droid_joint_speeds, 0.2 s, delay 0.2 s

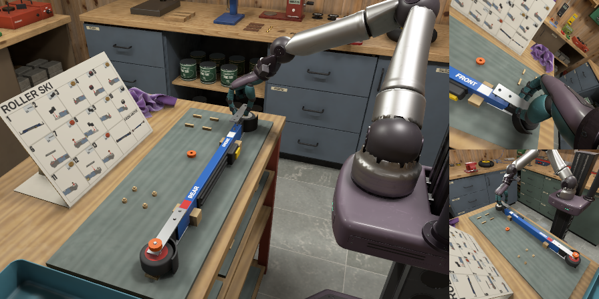R joints 91 51 69 103 -42 29 -9, 488 -262 104, 1 9 -100, 100 -2 0, 21, tips 16 27 124, 23 63 126, 6 64 126, -10 43 55, -22 41 51. Torso joints 679. Base. Camera 176 784 676, 27 -79 -55, -94 -33 1

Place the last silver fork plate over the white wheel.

[-0.06, -0.03, -0.09, 0.03, -0.06, -0.10, 0.04, 0.93, -0.005, 0.000, 0.000, 0.000, 0.000, 0.000, 0.000, 0.000, 0.000, 0.000, 0.000, 0.000, 0.000, 0.000, 0.000, 0.000, 0.000, 0.000, 0.00]
